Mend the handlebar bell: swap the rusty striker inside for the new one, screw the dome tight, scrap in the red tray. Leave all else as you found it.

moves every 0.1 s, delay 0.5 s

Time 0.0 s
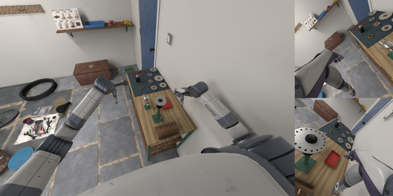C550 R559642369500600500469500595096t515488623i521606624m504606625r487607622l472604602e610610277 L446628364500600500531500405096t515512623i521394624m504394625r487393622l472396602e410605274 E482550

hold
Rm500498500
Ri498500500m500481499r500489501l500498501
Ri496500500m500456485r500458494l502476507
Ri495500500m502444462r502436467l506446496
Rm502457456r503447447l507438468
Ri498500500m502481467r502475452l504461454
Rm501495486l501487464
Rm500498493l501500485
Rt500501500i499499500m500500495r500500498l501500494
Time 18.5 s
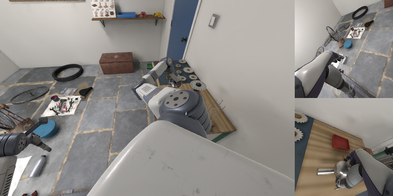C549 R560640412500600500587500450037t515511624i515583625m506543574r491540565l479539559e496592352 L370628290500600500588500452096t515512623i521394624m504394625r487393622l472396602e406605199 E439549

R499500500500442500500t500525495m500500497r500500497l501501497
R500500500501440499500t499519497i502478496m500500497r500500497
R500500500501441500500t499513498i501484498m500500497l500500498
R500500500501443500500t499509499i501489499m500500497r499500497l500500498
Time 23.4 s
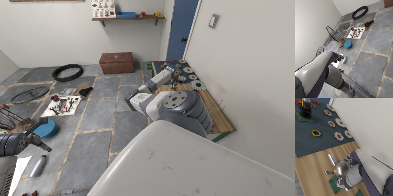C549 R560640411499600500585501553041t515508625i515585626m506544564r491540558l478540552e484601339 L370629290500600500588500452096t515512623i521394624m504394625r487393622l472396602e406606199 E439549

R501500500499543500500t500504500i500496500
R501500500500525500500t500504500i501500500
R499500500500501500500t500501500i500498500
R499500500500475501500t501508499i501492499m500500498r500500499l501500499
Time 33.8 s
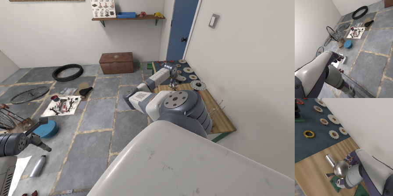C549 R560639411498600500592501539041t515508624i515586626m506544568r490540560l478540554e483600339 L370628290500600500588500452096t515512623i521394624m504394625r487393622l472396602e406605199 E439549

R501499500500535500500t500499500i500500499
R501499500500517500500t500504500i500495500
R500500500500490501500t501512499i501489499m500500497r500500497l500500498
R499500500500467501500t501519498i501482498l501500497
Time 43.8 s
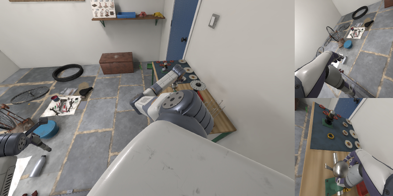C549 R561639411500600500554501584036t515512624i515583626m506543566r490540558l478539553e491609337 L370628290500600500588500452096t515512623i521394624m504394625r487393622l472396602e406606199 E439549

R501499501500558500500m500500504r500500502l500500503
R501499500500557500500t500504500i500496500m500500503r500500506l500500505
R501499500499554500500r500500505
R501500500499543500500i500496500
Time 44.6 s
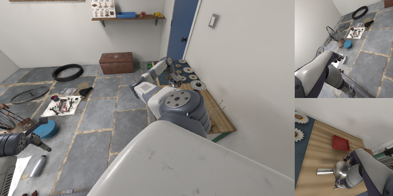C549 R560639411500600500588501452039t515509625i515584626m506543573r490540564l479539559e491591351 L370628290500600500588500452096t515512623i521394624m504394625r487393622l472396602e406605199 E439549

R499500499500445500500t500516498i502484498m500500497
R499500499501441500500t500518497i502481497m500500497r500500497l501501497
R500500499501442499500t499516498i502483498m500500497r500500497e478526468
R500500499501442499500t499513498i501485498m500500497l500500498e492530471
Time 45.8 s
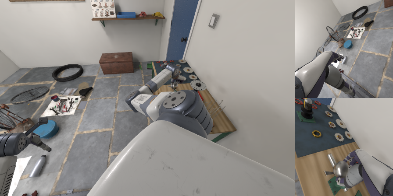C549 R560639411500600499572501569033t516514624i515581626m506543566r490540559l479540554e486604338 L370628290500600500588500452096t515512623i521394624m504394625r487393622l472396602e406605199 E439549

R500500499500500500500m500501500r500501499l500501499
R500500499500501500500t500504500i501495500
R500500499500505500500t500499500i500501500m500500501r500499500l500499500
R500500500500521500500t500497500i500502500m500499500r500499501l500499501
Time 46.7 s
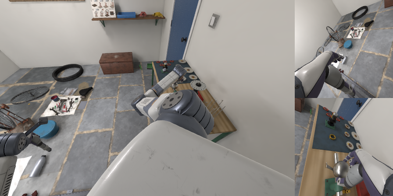C549 R561639411500600500545500589035t515513624i516582626m506545563r490542556l478542551e493610336 L370628290500600500588500452096t515512623i521394624m504394625r487393622l472396602e406606199 E439549

R502500500499557499500m500500506r500498504l501499503
R501499501499557500500t500504500i500498500m500500508r500500506l501498506
R500499501500556500500t500505500i500496500m500500506
R501499500500551500500r500501504
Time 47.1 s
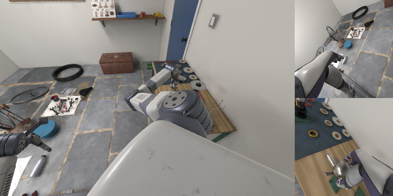C549 R560639411499600500588501547040t515509624i515585626m506544563r490541557l478541552e484601339 L370629290500600500588500452096t515512623i521394624m504394625r487393622l472396602e406606199 E439549

R501499499499536500500t500504500i500496500
Rt500502500i500499500
R500501500500490500500t501508499i500493499m500500498r500500498l501501498
R499501500501466500500t502515498i501487498m500500497r500500497
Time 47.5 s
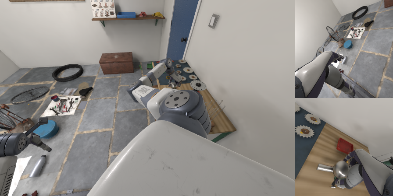C549 R560639411499600500596501471041t515509624i515585626m506544570r490539562l478540556e490593349 L370629290500600500588500452096t515512623i521394624m504394625r487393622l472396602e406606199 E439549

R499500500501450500500t502517498i501485498l501500497e461523471
R499500500500443500500t501519498i502483498m500500497r500500497l501500497
R500500500500442500500t500516498i502484498m500500497r500500497
R500500499500443500500t499513499i501486499m500500497l500500498e484527471
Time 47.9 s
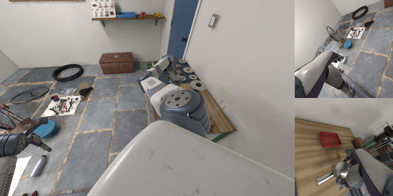C549 R560638411500600499570500428036t514511624i515581626m506544574r490540566l478539560e501586357 L370629290500600500588500452096t515512623i521394624m504394625r487393622l472396602e406606199 E439549

R500500500501443500500t499511499i501488499m500500497r500500497l500500498e498531473
R500500500501442499500t499510499i501489499m500500497l500500498
R500500500501444500500t498509499i501489499m500500497r500501497l500501498
R500500500501447500500t499508499i501490499m500500497r500500498
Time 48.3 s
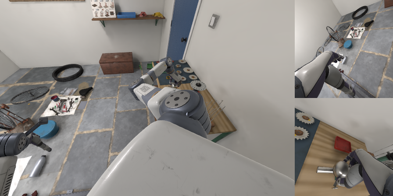C549 R561639411499600500598501479033t516514624i515581625m506544571r490540563l479539557e489594348 L370629290500600500588500452096t515512623i521394624m504394625r487393622l472396602e406606199 E439549

R500500500501461500500t499504500i500495500m500500499r500500499
Rt501500500i499500500m500500502r500499501l500499501
R500500500500508501500t501498500i500503500
R499500500500531501500t500496500i500504500
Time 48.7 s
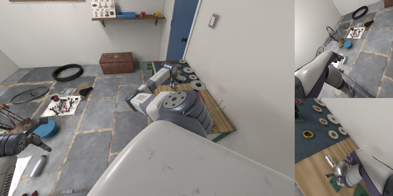C549 R561639411499600499584501555033t515514624i515581625m506544567r490540560l479540554e486604337 L370629290500600500588500452096t515512623i521394624m504394625r487393622l472396602e406606199 E439549

R498500500500546501500e474479506
R499500500500553500500i500502500
R500500501500555499500t500498500m500500501r500500501l500500501
R500499502500556499500i500499500m500500503r500500503l500500503e501478520
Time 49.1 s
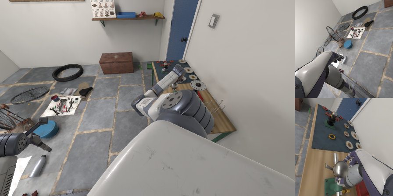C549 R560639411501600500544500590034t515513625i515582625m506544566r490540558l479540553e493611335 L370629290500600500588500452096t515512623i521394624m504394625r487393622l472396602e406606199 E439549

R501499501499557499500i500499500m500500505r500501503
R501499501499558499500m500500505r500501503l501500504
R501499500499557500500t500504500i500495500m500500504r500501504l501500504
R501500500500554500500
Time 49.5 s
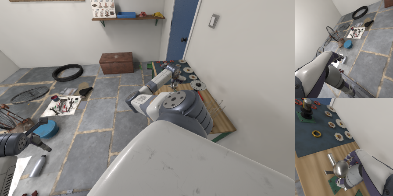C549 R560639411499600500584501554040t515510625i515586625m506544567r490540559l478539554e485603338 L370629290500600500588500452096t515512623i521394624m504394625r487393622l472396602e406606199 E439549

R501499500500543500500t500504500i500495500
R500499500500524500500t500499500i500499500
R500500500500501500500t501506500i501493500m500500499l500500499
R499500500500475501500t502513499i501487499m500500497r500500497l500500497
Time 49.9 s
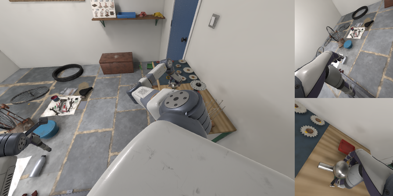C549 R560639411499600500598501479041t515508625i515585625m506544572r490540563l478539557e489595347 L370628290500600500588500452096t515512623i521394624m504394625r487393622l472396602e406606199 E439549

R499500500500456501500t502518498i502483498e465521474
R499500500500446500500t500517498m500500497
R499500500500442499500t500518497i502481497m500500497r499500497l501501497
R500500499501441499500t499516498i501482497m500500497
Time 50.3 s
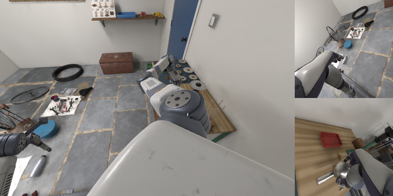C549 R560638411500600500570500429037t514511625i515582626m506544574r490541566l479539560e501586357 L370628290500600500588500452096t515512623i521394624m504394625r487393622l472396602e405606199 E439549

R500500499501442500500t499515498i501483497m500500497r500500497e493530471
R500500500501443500500t499513498i502484498m500500497r500501497l500500498
R500500500500443500500t498510499i501486499m500500497l500500498e517531482
R500500499501445500500t498509499i501488499m500500497r500501497l500500498
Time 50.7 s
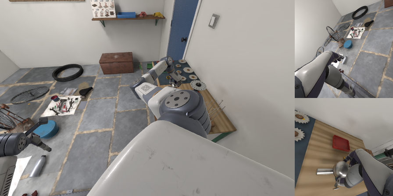C549 R561638411499600500596501471034t516513624i515581626m506544571r491541563l479539557e491593349 L370628290500600500588500452096t515512623i521394624m504394625r487393622l472396602e406606199 E439549

R500499499501452500500t499509499i501488499m500500497l500501498
R500498500501471500500t499510499i502487499m500501498r500501498
R500498500i502486499m500501498
Rt500511499r499501499l500501499
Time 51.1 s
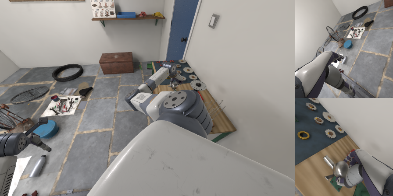C549 R561639411499600499588501548033t516514624i515581625m506544567r490541560l479540554e486604338 L370629290500600500588500452096t515512623i521394624m504394625r487393622l472396602e406605199 E439549

Rt500512499i501486498
Ri501485498
hold
R500499499
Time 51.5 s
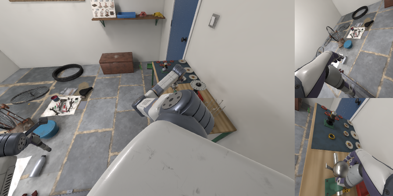C549 R560638411500600500544500590034t515513624i515581625m506544564r490542557l478541552e495612335 L370628290500600500588500452096t515512623i521394624m504394625r487393622l472396602e406605199 E439549

R500497499t501517498i501482497
R500493500i501481497
R499487501
R498483503500501500500t501518497
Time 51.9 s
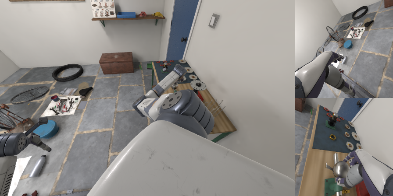C549 R561638411500600500543500590034t515513624i515581625m506545563r490543556l478542551e495612335 L370628290500600500588500452096t515512623i521394624m504394625r487393622l472396602e406605199 E439549

R494485510500504500500
R489490519500507500500
R483502526500511500500t501516498i502483498
R478515531500514500500
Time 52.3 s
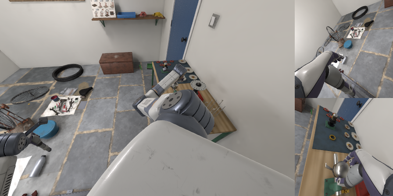C549 R561636411500600500543500590034t515513624i515580625m506545563r490543556l478542551e495612335 L370628290500600500588500452096t515512623i521394624m504394625r487393622l472396602e406605199 E439549

R475527529500515500500
R473534526500515500500
R475538518500514500500
R479539513501512500500
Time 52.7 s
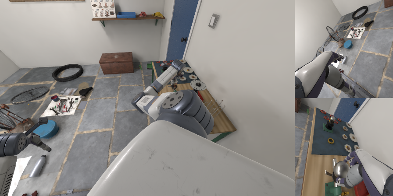C549 R557631416500600500549500587034t515513624i514580625m506545563r490543556l478542551e494608338 L370628290500600500588500452096t515512623i521394624m504394625r487393622l472396602e406605199 E439549

R486536508501508499500
R491532505500505500500
R496525502500502500500
R499518500
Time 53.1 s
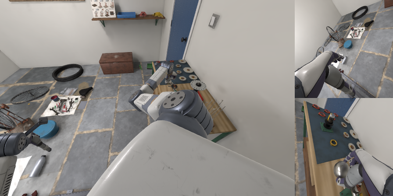C549 R548642427499600499566501575034t515513624i515580625m506545563r490543556l478542551e490605339 L370628290500600500588500452096t515512623i521394624m504394625r487393622l472396602e406605199 E439549

R500511500
R500506500t501514498i502485498
Rt500506500i501493500
Rt500499500i500501500
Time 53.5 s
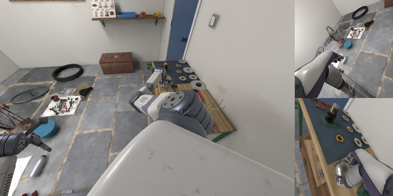C549 R542656431500600499573501568034t515513624i515580625m506545563r490543556l478542551e491607338 L370628290500600500588500452096t515512623i521394624m504394625r487393622l472396602e406605199 E439549

Rt500498500i500503500
Rt500496500i499504500
Ri500503500
hold
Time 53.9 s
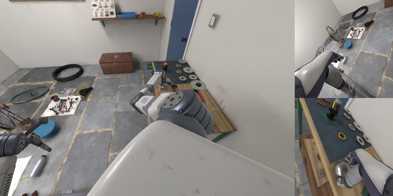C549 R542661431500600500573500568034t515513624i515580625m506545563r490543556l478542551e492608338 L370628290500600500588500452096t515512623i521394624m504394625r487393622l472396602e406605199 E439549

Rt500499500m500499505r500498503l500500502
Rm500498507r500498506l501498505
Rt500501500m500499509r500498506l500499503
Rm500500506r500500503l501498505
Rm500500504r500500502l500500503
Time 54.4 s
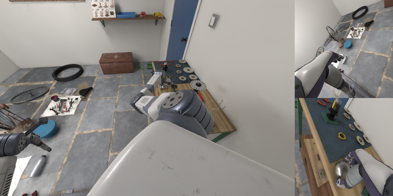C549 R542661431500600500573500568041t515508624i515584626m506545563r490543556l478542551e492608337 L370628290500600500588500452096t515512623i521394624m504394625r487393622l472396602e406605199 E439549

Rm500500503r500500502
Rr500499503l500500502
R500499500t500497500i500502500r500500502
R500495500r500500502
